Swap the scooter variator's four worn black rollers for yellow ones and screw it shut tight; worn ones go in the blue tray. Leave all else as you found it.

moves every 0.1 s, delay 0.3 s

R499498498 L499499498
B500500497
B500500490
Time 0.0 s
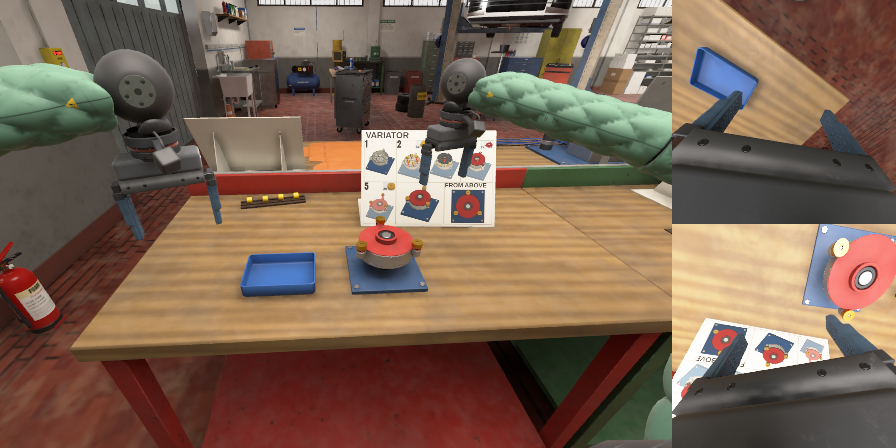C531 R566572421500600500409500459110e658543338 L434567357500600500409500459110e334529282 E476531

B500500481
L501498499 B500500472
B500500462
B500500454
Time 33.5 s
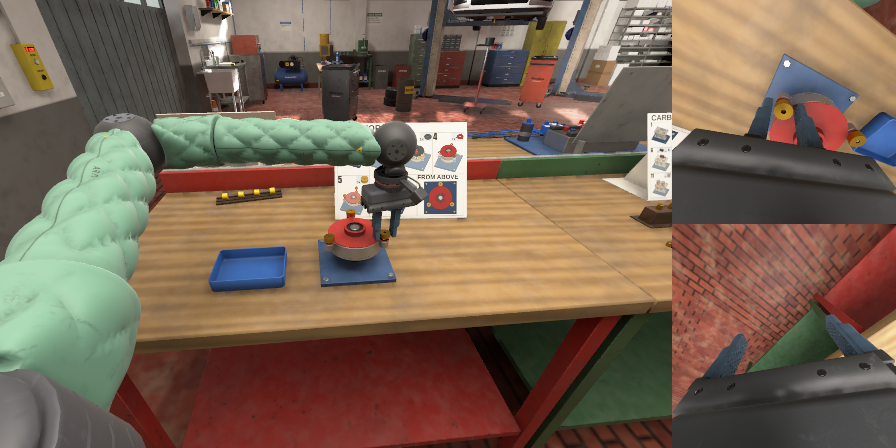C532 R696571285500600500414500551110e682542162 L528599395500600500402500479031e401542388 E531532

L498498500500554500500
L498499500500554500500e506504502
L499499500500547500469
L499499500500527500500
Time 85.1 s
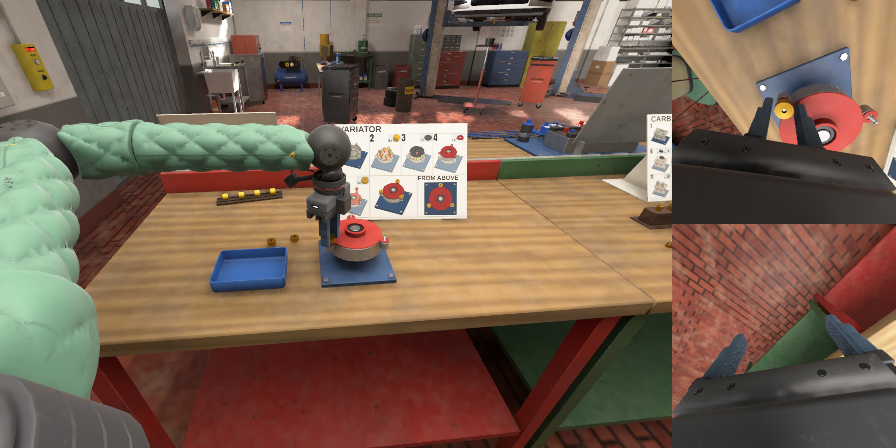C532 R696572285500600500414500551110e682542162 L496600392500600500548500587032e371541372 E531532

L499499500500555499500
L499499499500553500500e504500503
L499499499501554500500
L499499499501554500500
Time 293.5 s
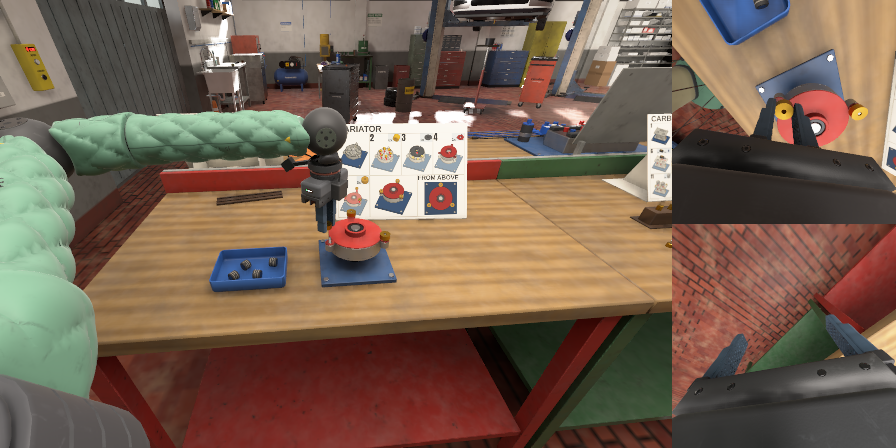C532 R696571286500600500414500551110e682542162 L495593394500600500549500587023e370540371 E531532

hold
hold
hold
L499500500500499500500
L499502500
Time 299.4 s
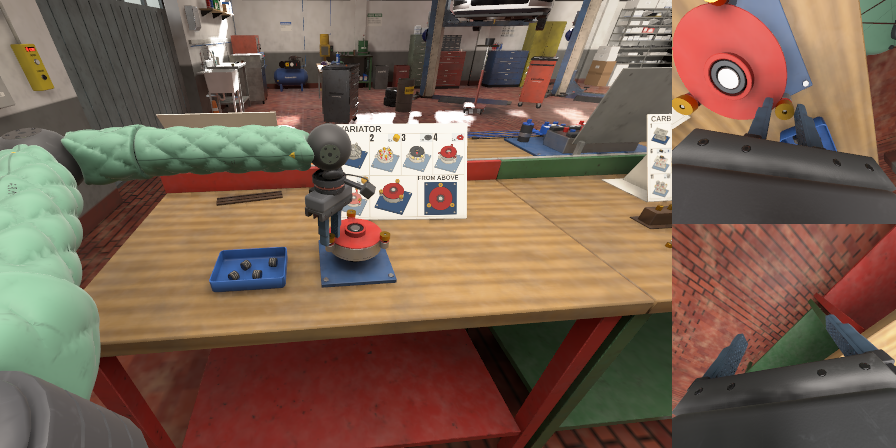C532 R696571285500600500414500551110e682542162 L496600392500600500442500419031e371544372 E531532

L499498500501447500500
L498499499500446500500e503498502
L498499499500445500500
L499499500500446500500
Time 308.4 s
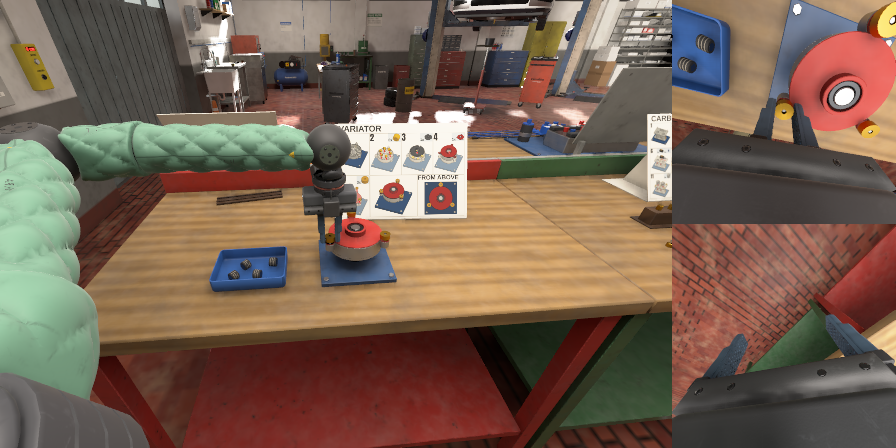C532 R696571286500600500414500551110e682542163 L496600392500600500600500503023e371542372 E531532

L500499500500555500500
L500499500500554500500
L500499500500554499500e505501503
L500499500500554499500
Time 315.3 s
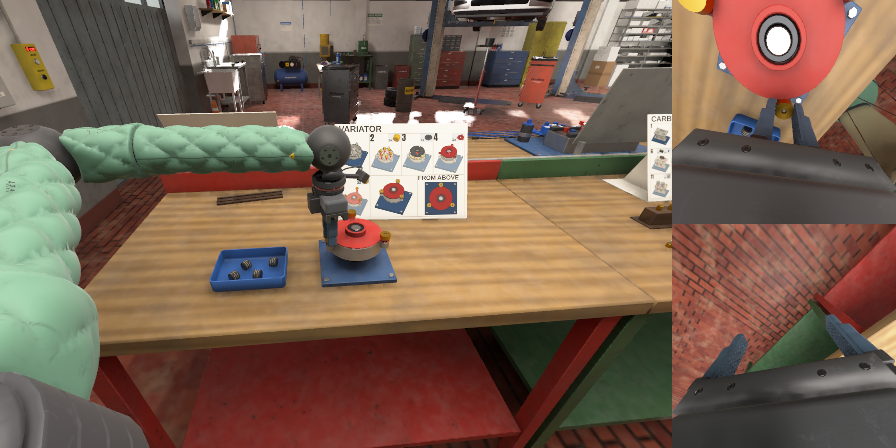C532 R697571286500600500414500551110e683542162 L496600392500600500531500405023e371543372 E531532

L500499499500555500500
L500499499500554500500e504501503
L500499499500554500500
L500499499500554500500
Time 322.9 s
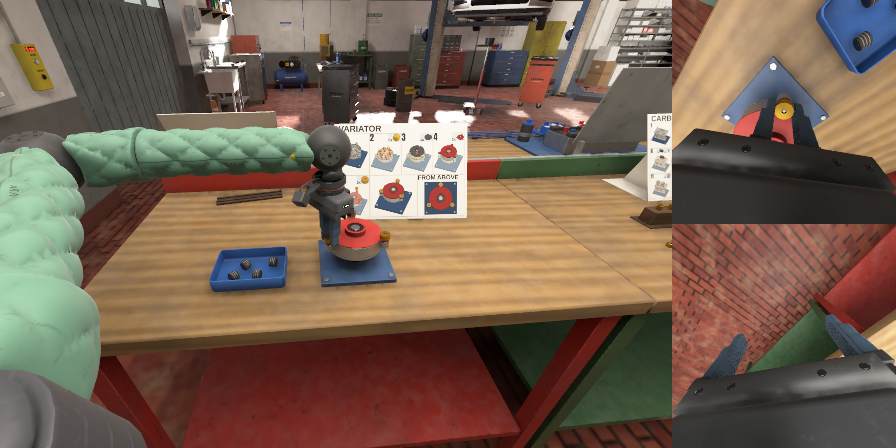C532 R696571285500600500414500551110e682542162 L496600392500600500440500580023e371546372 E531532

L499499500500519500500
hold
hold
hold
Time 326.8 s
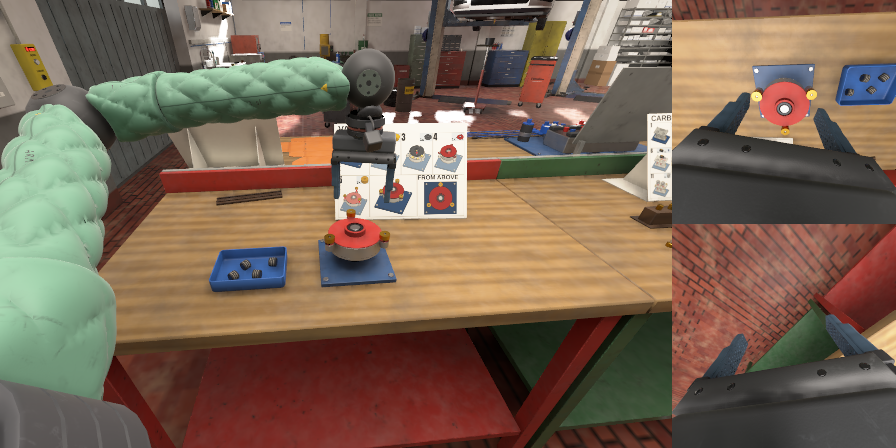C532 R696571285500600500414500551110e682542162 L512569385500600500401500517090e387529379 E531532

done
